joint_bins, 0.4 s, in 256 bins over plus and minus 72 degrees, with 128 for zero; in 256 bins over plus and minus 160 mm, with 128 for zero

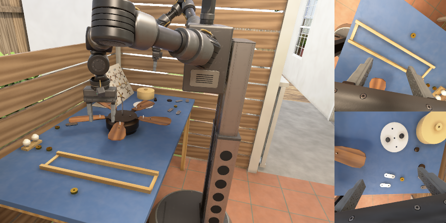R joints -17 127 -11 127 -45 5 128, 348 -524 1089, 6 -7 -100, 9 -99 8, 110. L joints 114 53 -119 126 -74 6 -101, 425 350 1067, 0 0 -100, 99 15 0, 70. Torso joints 840. Base. Camera 129 1105 1436, 6 -92 -39, -99 -9 6

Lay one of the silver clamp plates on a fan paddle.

155 117 100 128 122 122 96 255 128 128 128 128 128 128 128 163 129 128 128 128
